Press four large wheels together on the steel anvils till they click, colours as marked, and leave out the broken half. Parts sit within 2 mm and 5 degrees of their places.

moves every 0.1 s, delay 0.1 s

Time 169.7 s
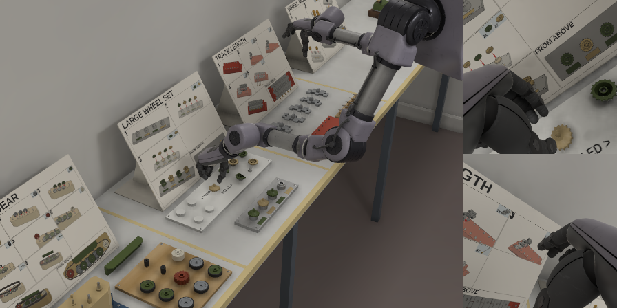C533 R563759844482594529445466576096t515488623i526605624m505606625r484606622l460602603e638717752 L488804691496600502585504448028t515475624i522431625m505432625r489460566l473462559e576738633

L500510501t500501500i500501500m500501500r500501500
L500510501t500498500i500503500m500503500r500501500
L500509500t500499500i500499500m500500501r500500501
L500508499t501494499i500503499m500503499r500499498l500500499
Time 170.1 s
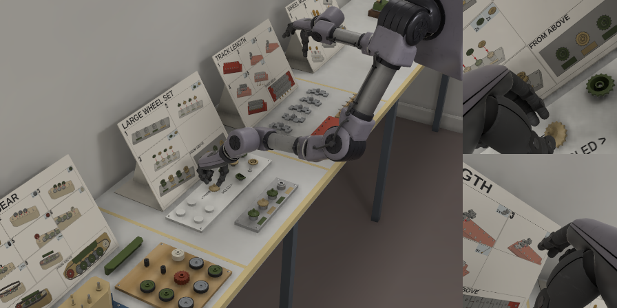C533 R563759845482594529445466576096t515488623i526605624m505606625r484606622l460602603e638717752 L488808691497600502586504448020t515471624i522436625m505436625r489461566l473462559e576738635

L500505499t500499500i500502500m500502500r500499500l500500501
L500502500t500499500i500501500m500501500l500500501
Lt500496499i500502500m500503499r500500499l500500499
Lt500502500i500499500m500499500r500501500l500501500
Lt500498500i500501500m500501500l500500499
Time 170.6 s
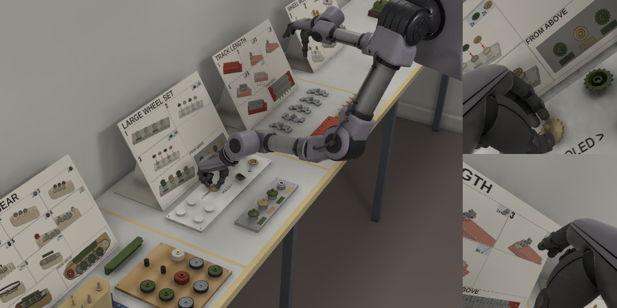C533 R563759844482594529445466576096t515488623i526605624m505606625r484606622l460602603e638717752 L488810691496600502585504448013t515467623i522438625m505439624r489460565l473462559e576739636

Lt500502501m500500501r500500501l500500501
Lt500498501i500503501m500504501
Lt500497500i500503500m500504500
Lt500496500i500505500m500506500
Lt500496500i499506500m500506500
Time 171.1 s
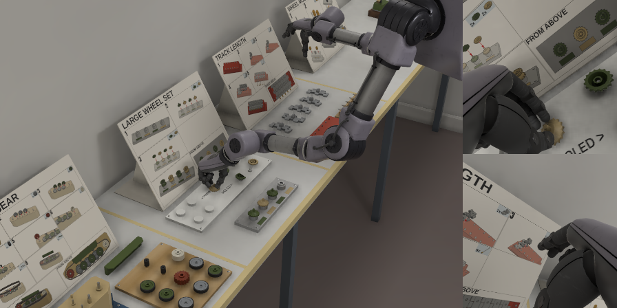C533 R563759844482594529445466576096t515488623i526605624m505606625r484606622l460602603e638717752 L488810691496600502586504448010t515466624i522440625m505442625r489460566l473462560e576739636

Lt500496500m500505500
Lt500496500i499506500m500505500
Lt499500500i500502500m500501500
Lt500496498i500504498m500502498r500500499l500500499
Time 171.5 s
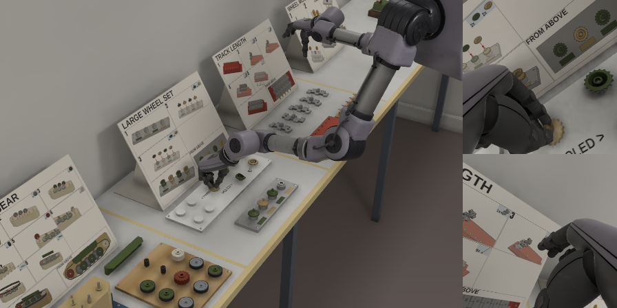C533 R563759844482594529445466576096t515488623i526605624m505606625r484606622l460602603e638717752 L488810691496600502585504448001t515463625i521445626m505448626r489460566l473462560e576739636

Lt501491497i500505498m500503498r500500497l500500497
L500500500
L500495500r500500497l500500497
L501489500500501500500i499507497m500502499r500500497l500500498
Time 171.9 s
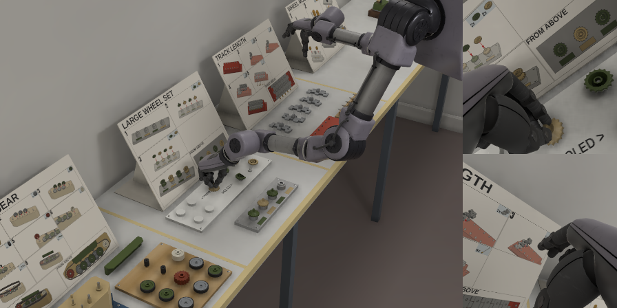C533 R563759844482594529445466576096t515488623i526605624m505606625r484606622l460602603e638717752 L488810691496600502586504448000t515461624i521445626m505451624r489460564l473462557e576739636

L503479500500502500500l500500498
L508472500500503500500r500500497l500500498
L524477501500503500500
L541486501500503499500t502493498r500499497l500499498
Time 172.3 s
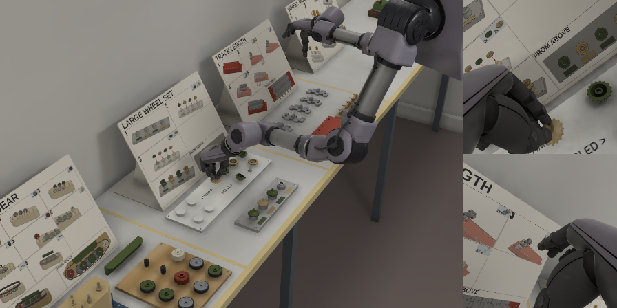C533 R563759844482594529445466576096t515488623i526605624m505606625r484606622l460602603e638717752 L490801691496600502584504446000t514461624i521445626m505452624r489460560l473462554e577738631

L551495501500503499500
L553499502500504499500
L552500502500504500500r500499498l500499498
R500500500 L553501502500503500500
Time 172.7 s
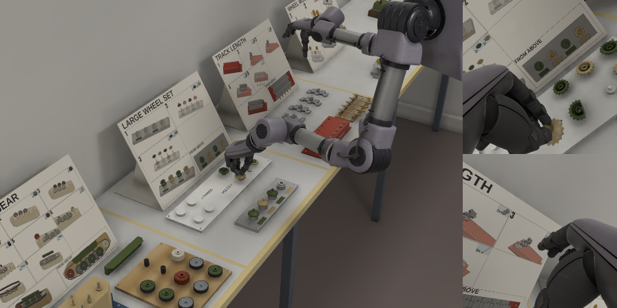C533 R563759844482594529445466576096t515488623i526605624m505606625r484606622l460602603e638717752 L508798691496600502582504442000t515461624i521445626m505452624r488459557l473461553e590740623

L550501501500503499500
L544501501501503499500
L538501501501504499500
L533503501500504499500
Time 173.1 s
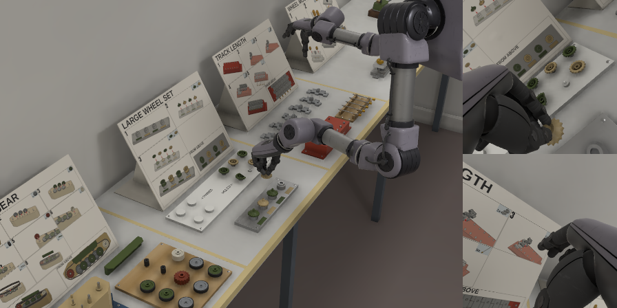C533 R563759844482594529445466576096t515488623i526605624m505606625r484606622l460602603e638717752 L529798692496600502579504439000t515461624i521445626m505452624r488458556l472461551e608741621

L523507501500503500500
L516510501500503500500
L509510500
L503508500
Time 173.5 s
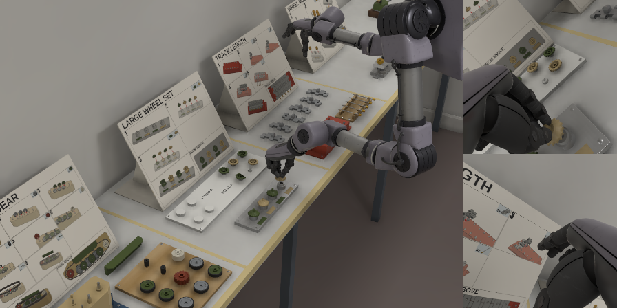C533 R563759844482594529445466576096t515488623i526605624m505606625r484606622l460602603e638717752 L541802692497600502575504434000t515461624i521445626m505452624r488458556l472461551e619740621

L499504500500501500500
hold
L500500500
hold
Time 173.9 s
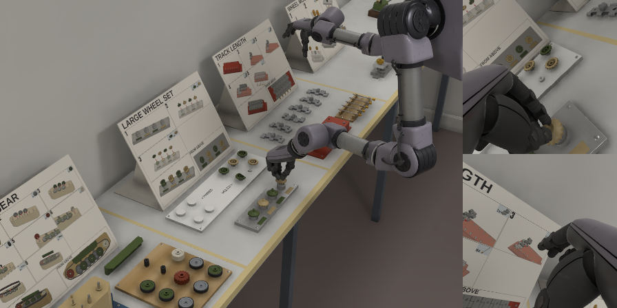C533 R563759844482594529445466576096t515488623i526605624m505606625r484606622l460602603e638717752 L541803692497600502575504434000t515461624i521445626m505452624r488458556l472461551e619740621

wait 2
L501502500502496501500
L501505500503492502500
L502507500502493501500
L500506500
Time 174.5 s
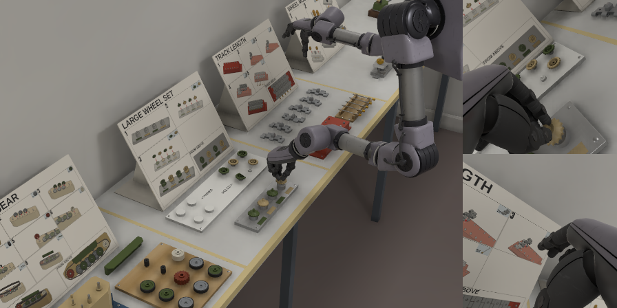C533 R563759844482594529445466576096t515488623i526605624m505606625r484606622l460602603e638717752 L541804692495600504578506438000t515461624i521445626m505452624r488458556l472461551e621740622

L499505500
L499504500500500501500
Lt503492498m500501500r500499500l500499500
hold
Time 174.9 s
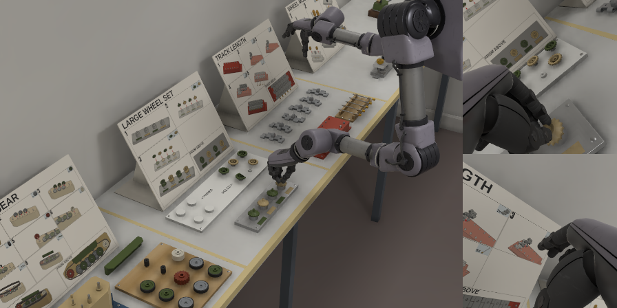C533 R563759844482594529445466576096t515488623i526605624m505606625r484606622l460602603e638717752 L541806692495600504580507440000t515461624i521445626m505452624r488458556l472461551e621740623

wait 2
Lt502494498i500505498
Lt501498500i500502500
Lt500501500i500499500m500499500
hold
Lt500501500m500498500
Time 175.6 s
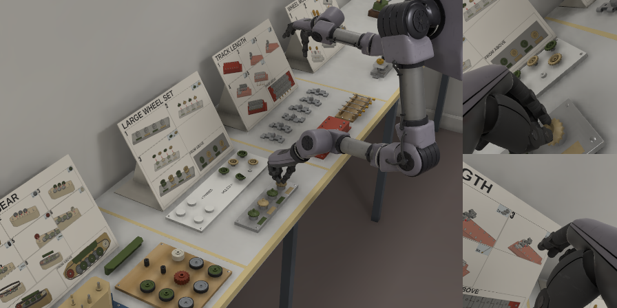C533 R563759844482594529445466576096t515488623i526605624m505606625r484606622l460602603e638717752 L541806692494600504580507440000t515463625i521444626m505451624r488457556l472460551e622740623

Lt500501500i500499500m500498500
Lt500503500i500497500m500496500
Lt500508500i501494500m500491501r500501503l500501502
Lt500512499i501491499m500487501r500501505l500501504
Lt500512500i501490500m500485501r500501505l500501504
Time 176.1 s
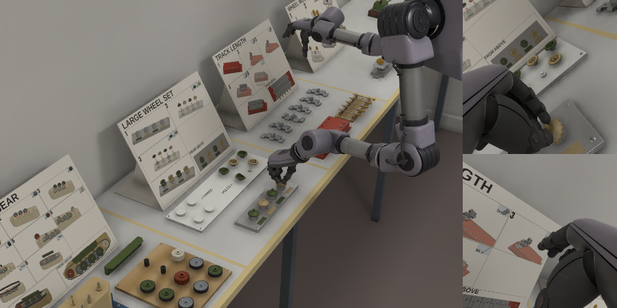C533 R563759844482594529445466576096t515488623i526605624m505606625r484606622l460602603e638717752 L541806692494600504580507440007t515466624i522441626m505446624r488457556l472460551e621740623

Lt500511500i501489500m500486501r500501505l500501505
Lt500509500i501491500m500489500r500501505l500501504
Lt500505500m500493500r500501504l500501503
Lt500501500i500497500l500501502
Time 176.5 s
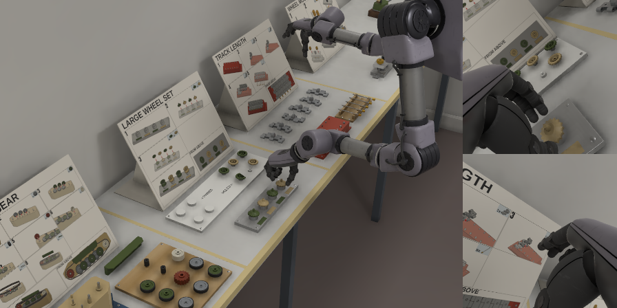C533 R563759844482594529445466576096t515488623i526605624m505606625r484606622l460602603e638717752 L541806692494600504580507440034t515479624i523429625m505430625r489459563l473461557e621740623

hold
hold
L501499500
L500495500
L499490501
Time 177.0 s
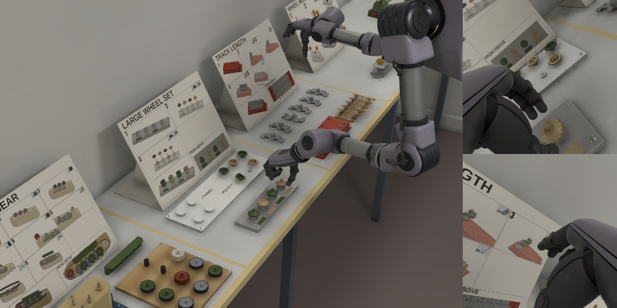C533 R563759844482594529445466576096t515488623i526605624m505606625r484606622l460602603e638717752 L541806692494600504580507440041t515481624i523425625m505425625r489460566l473463559e622740623

L495484507500499499500
L490481516500498499500
L482486529500498500500
L476494538499498500500
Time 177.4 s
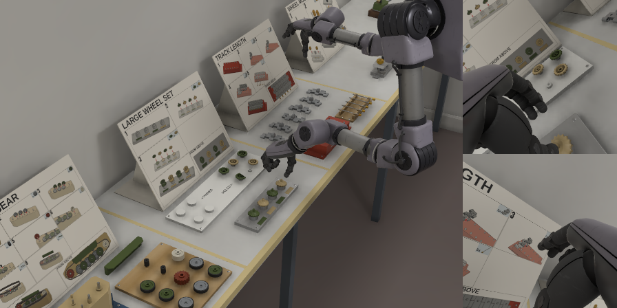C533 R563759844482594529445466576096t515488623i526605624m505606625r484606622l460602603e638717752 L538800697495600504581507442041t515481624i523425625m505425625r489460566l473463559e620741625

L472499543
L471499544499498500500
L472500543
L473500543500498499500
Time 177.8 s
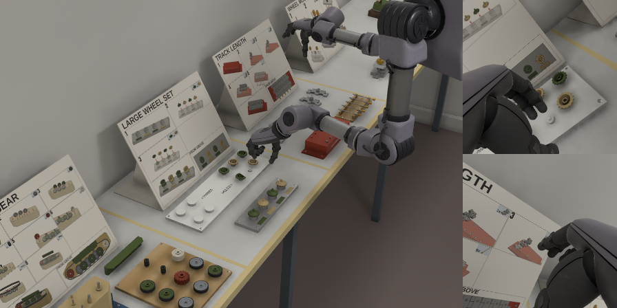C533 R563759844482594529445466576096t515488623i526605624m505606625r484606622l460602603e638717752 L527799714495600503583506444041t515481624i523425625m505425625r489460566l473463559e611745643

L474499541
L477499536500499500500
L480501531500498500500
L483502526
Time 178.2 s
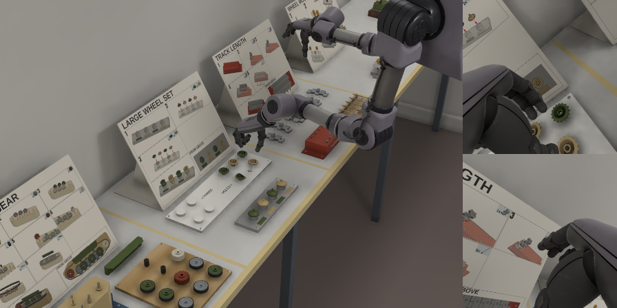C533 R563759844482594529445466576096t515488623i526605624m505606625r484606622l460602603e638717752 L516799731497600503584504445041t515481624i523425625m505425625r489460566l473463559e599743660

L487505519499498500500
L491509513
L496510507500499500500
L499508502
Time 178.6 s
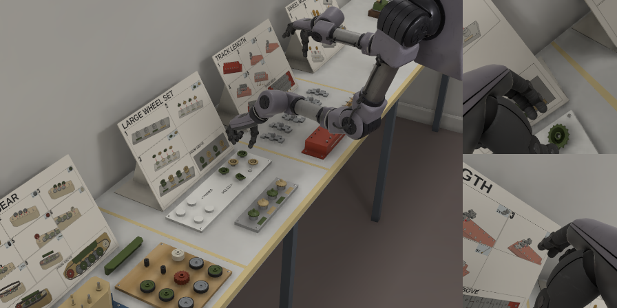C533 R563759844482594529445466576096t515488623i526605624m505606625r484606622l460602603e638717752 L512801738497600501585503448041t515481624i523425625m505425625r489460566l473463559e593740670

hold
L500501500
hold
hold
L500504500
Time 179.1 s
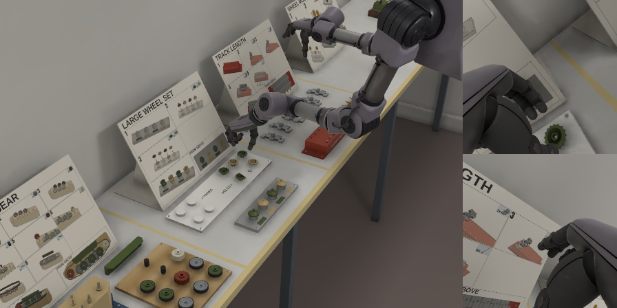C533 R563759844482594529445466576096t515488623i526605624m505606625r484606622l460602603e638717752 L511803739497600502585504448041t515481624i523425625m505425625r489460566l473463559e592740671

L500509500
L500514500
L500515500
L500513500
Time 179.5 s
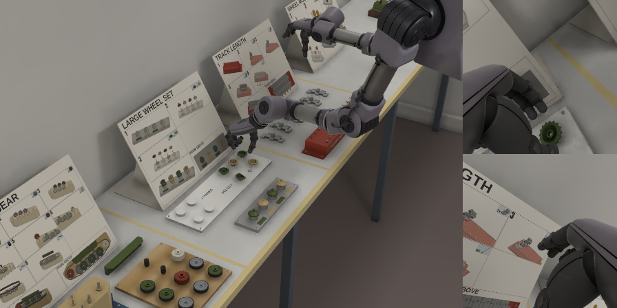C533 R563759844482594529445466576096t515488623i526605624m505606625r484606622l460602603e638717752 L512807739497600502585504448041t515481624i523425625m505425625r489460566l473463559e591740671

L500509499
L500505500
hold
hold
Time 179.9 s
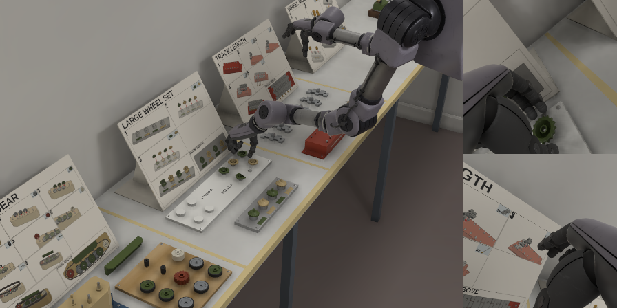C533 R563759844482594529445466576096t515488623i526605624m505606625r484606622l460602603e638717752 L512811739497600502585504448041t515481624i523425625m505425625r489460566l473463559e590739672

hold
Lt500496500i500503500m500503500
Lt500493500i499507500m500507500
Lt500490500i499509500m500509500
Lt500493500i499507500m500507500
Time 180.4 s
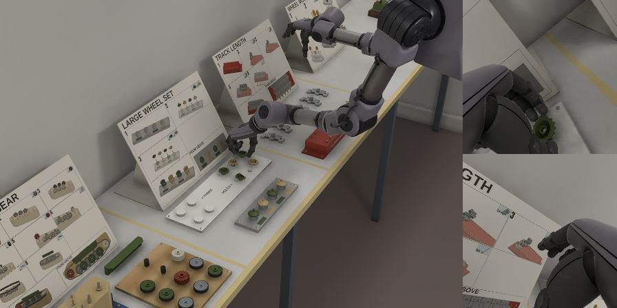C533 R563759844482594529445466576096t515488623i526605624m505606625r484606622l460602603e638717752 L512811739497600502585504448032t515476624i523430625m505430625r489460566l473463559e590739672

Lt500497499i500500499m500501499
Lt501491497i500502499m500503498r500500497l500500498
Lt501486496i500504498m500505497
Lt501488497r500500497l500500497
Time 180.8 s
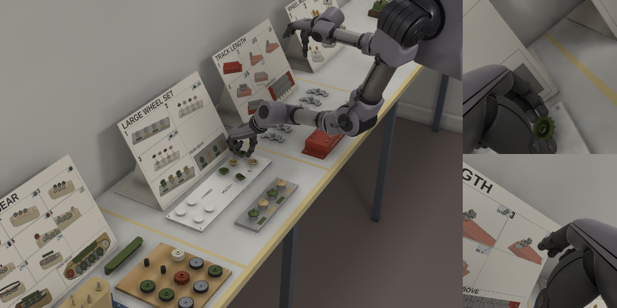C533 R563759844482594529445466576096t515488623i526605624m505606625r484606622l460602603e638717752 L512811739497600502585504448028t515474624i522431625m505431625r489460564l473463558e590739672

L499496500t501488497i500506499m500507498r500500497
L499490500l500500498
L501481497r500500497l500500498
L504472492r500499497l500500498
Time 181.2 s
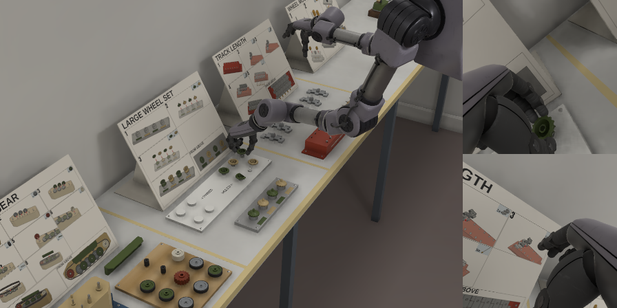C533 R563759844482594529445466576096t515488623i526605624m505606625r484606622l460602603e638717752 L511808739497600502585504448027t515474624i522432625m505431625r489460560l473463556e590740672

L509473479
L514484462r500499498l500499498
L519494450
L522499445
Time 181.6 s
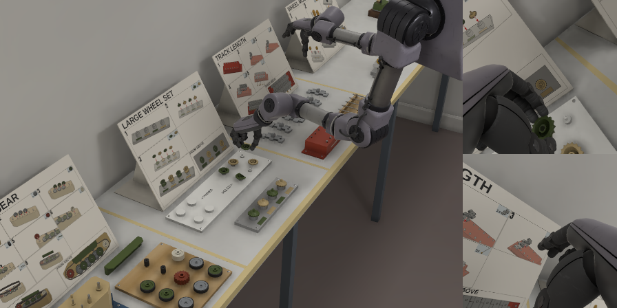C533 R563759845482594529445466576096t515488623i526605624m505606625r484606622l460602603e638717752 L516799728496600502585504448027t515474624i522432625m505431625r488458557l473462553e597743662

L521501446r500499499l500499498
L520501447
L521501446
L520501450
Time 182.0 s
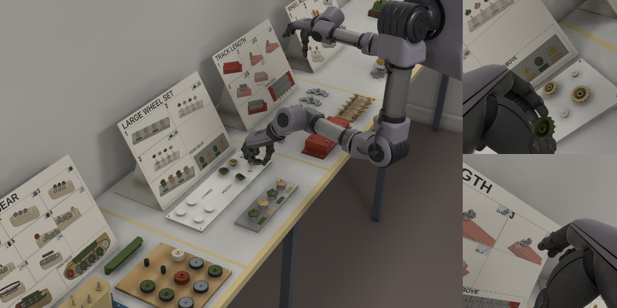C533 R563759844482594529445466576096t515488623i526605624m505606625r484606622l460602603e638717752 L524799705496600502585504448027t515474624i522432625m505431625r488457556l472461551e606745640

L517500455
L515500460500499500500
L513502467
L510505475
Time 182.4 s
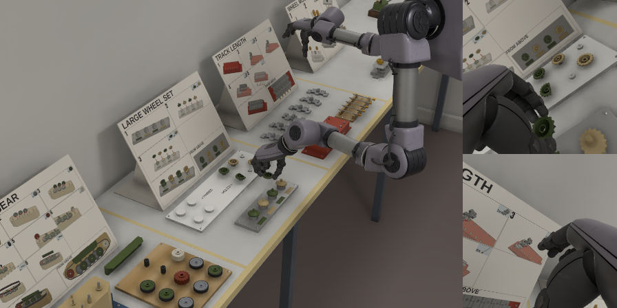C533 R563759844482594529445466576096t515488623i526605624m505606625r484606622l460602603e638717752 L531799686496600502586504448027t515474624i522432625m505431625r488457556l472461551e612740619

L506507484
L503508492
L501506497
L500503500
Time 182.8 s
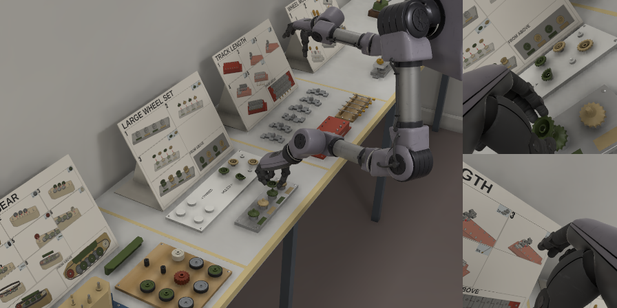C533 R563759844482594529445466576096t515488623i526605624m505606625r484606622l460602603e638717752 L534802680496600502586504449027t515474624i522432625m505431625r488457556l472461551e614737612

L500501500
hold
hold
L501501500500503500500
L501502500500505500500
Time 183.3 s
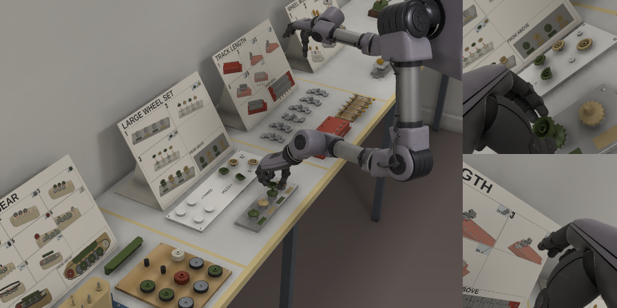C533 R563759844482594529445466576096t515488623i526605624m505606625r484606622l460602603e638717752 L534802680496600502586504449027t515474624i522432625m505431625r488457556l472461551e614737612

L500504499
L500505500
L500505501
L500504500
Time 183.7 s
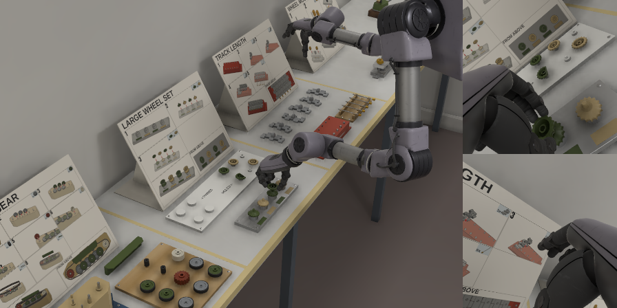C533 R563759844482594529445466576096t515488623i526605624m505606625r484606622l460602603e638717752 L534804680497600502583504445027t515474624i522432625m505431625r488457556l472461551e613737611

L500504499
L500504499
hold
hold
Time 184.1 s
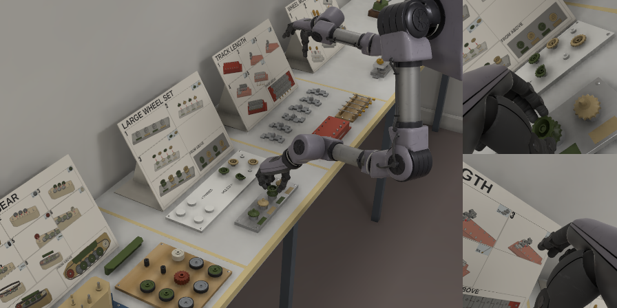C533 R563759844482594529445466576096t515488623i526605624m505606625r484606622l460602603e638717752 L534805680497600502583504445027t515474624i522432625m505431625r488457556l472461551e613737612

hold
hold
Lt500494499i500503499m500504499l500499500
Lt501500500i500501500m500501500l500499500
Lt500501500i500499500m500499500l500501500
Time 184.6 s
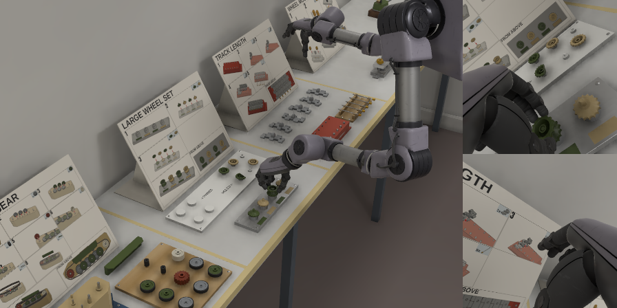C533 R563759844482594529445466576096t515488623i526605624m505606625r484606622l460602603e638717752 L534806680496600502583504445028t515474624i522432625m505431625r488457556l472461551e613737612

Li500499500l500501500
Lt499500500i500499500m500499500
Lt500501500i500498500m500499500
Lt500504500i500495500m500495500
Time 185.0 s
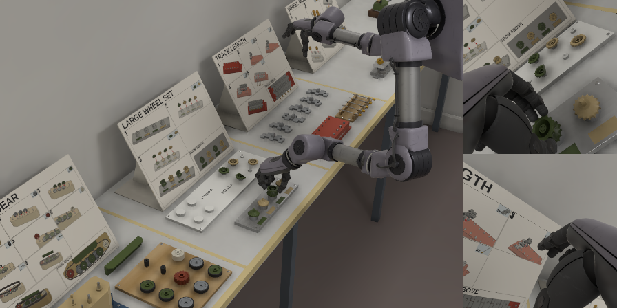C533 R563759844482594529445466576096t515488623i526605624m505606625r484606622l460602603e638717752 L534806680496600502583504445031t515476624i523430625m505429625r488457556l473461551e613737612

Li500496500m500496500
Lt500503500i500497500r500501503l500501503
Lt500502500r500502506l500501505
L500497501i500499500r500502507
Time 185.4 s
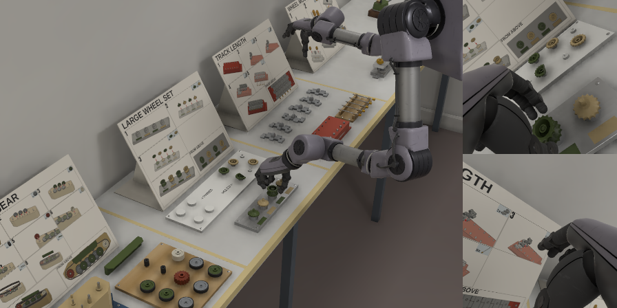C533 R563759844482594529445466576096t515488623i526605624m505606625r484606622l460602603e638717752 L534806680497600502583504445038t515479624i523426625m505425625r488457556l473461551e613737612

L500491501r500501505l500500505
L498486506t500501500r500500504
L495482516l500500503
L491484532
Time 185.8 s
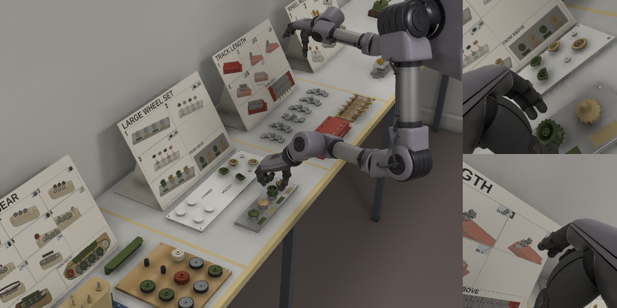C533 R563759844482594529445466576096t515488623i526605624m505606625r484606622l460602603e638717752 L534802681497600502583504445040t515481624i523425625m505425625r489460564l473462558e613737612

L487492545500499500500
L484498553
L484499555499499500500
L485499552499499500500
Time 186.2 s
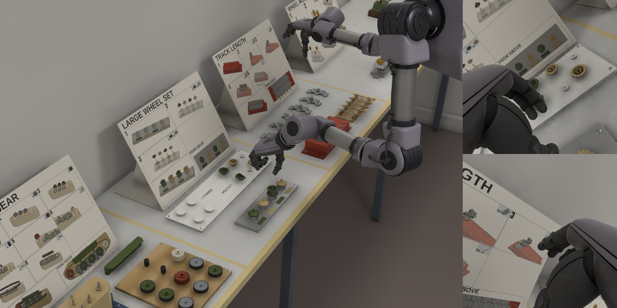C533 R563759844482594529445466576096t515488623i526605624m505606625r484606622l460602603e638717752 L529798698497600502584504446041t515481624i523425625m505425625r489459566l473462559e611743629

L485500551500499500500
L487501545
L488502539500499500500
L492507529500499500500
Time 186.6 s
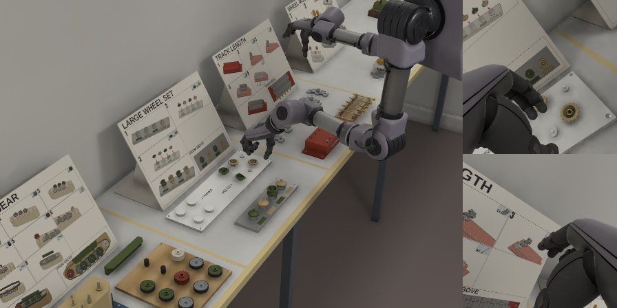C533 R563759844482594529445466576096t515488623i526605624m505606625r484606622l460602603e638717752 L523798719497600502584504447041t515481624i523425625m505425625r489459566l473462559e605745651

L494513519
L497515509
L499512503501499500500
L501508500
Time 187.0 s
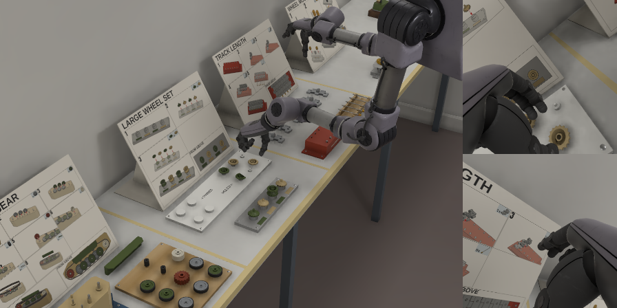C533 R563759844482594529445466576096t515488623i526605624m505606625r484606622l460602603e638717752 L520803728497600501585503447041t515481624i523425625m505425625r489459566l473462559e602744660

hold
L500501500
hold
hold
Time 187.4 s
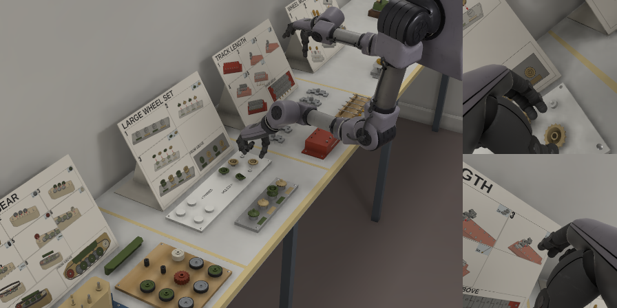C533 R563759844482594529445466576096t515488623i526605624m505606625r484606622l460602603e638717752 L521805728497600502585504448041t515481624i523425625m505425625r489459566l473462559e601744660

L500504499
L500509499
L500514500
L500515501
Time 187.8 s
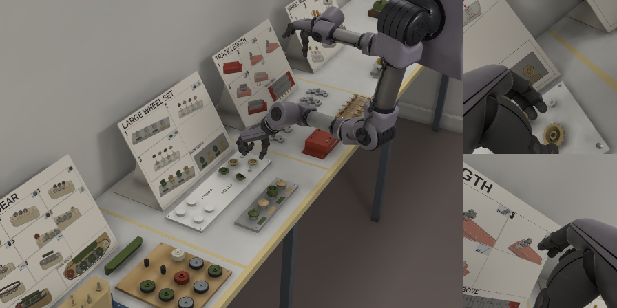C533 R563759844482594529445466576096t515488623i526605624m505606625r484606622l460602603e638717752 L520807728497600502585504448041t515481624i523425625m505425625r489459566l473462559e601744661

L500513500
L500509500
hold
hold
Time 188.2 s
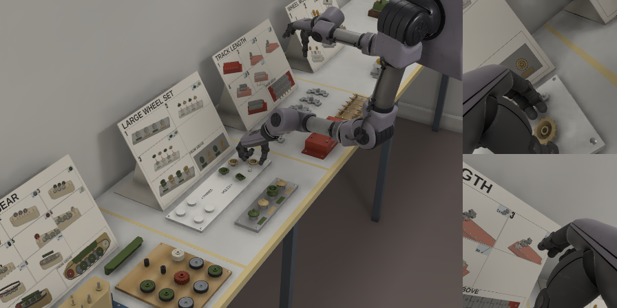C533 R563759844482594529445466576096t515488623i526605624m505606625r484606622l460602603e638717752 L520812728497600502585504448041t515481624i523425625m505425625r489459566l473462559e600743661

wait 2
Lt500499500i500501500m500502500
Lt500495500i500505500m500505500
Lt500492500i499508500m500508500
Lt500490500i499510500m500510500
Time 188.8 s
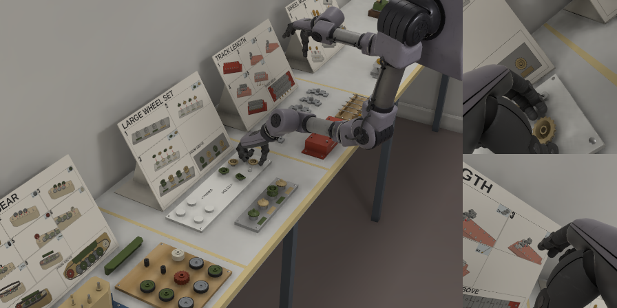C533 R563759844482594529445466576096t515488623i526605624m505606625r484606622l460602603e638717752 L520812728497600502585504448038t515480624i523427625m505427625r489459566l473462559e600743662

Lt500499500i500501500m500501500
Lt501495498i500500499m500502498r500500499l500500499
Lt501488497i500502499m500504498r500500497l500500497
Lt501487497i500505499m500506498
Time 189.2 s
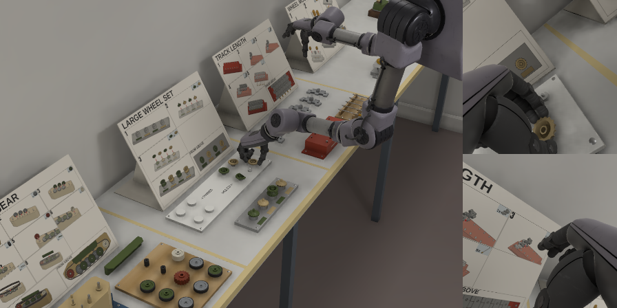C533 R563759844482594529445466576096t515488623i526605624m505606625r484606622l460602603e638717752 L520812728497600502585504448030t515476624i522432625m505431626r489459566l473462559e600743662

Li500506499m500507498r500500497l500500498
L500495500i499507499m500508498r500500497l500500498
L500489499500499500500t500488498l500500498
L500479499500497500500r500500497l500500498
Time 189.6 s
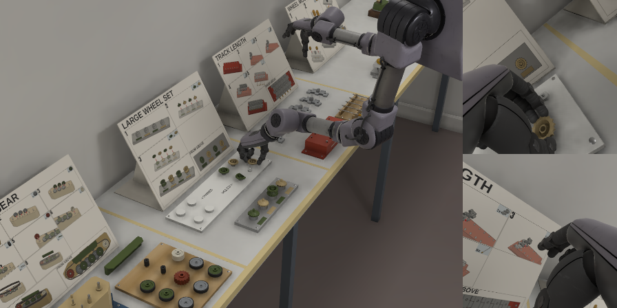C533 R563759844482594529445466576096t515488623i526605624m505606625r484606622l460602603e638717752 L520812728497600502585504448027t515474624i522432625m505431625r489459561l473462556e600743661

L503472496500497500500
L511473483500497500500r500499497l500499498
L520481468499496500500
L525491458499496500500
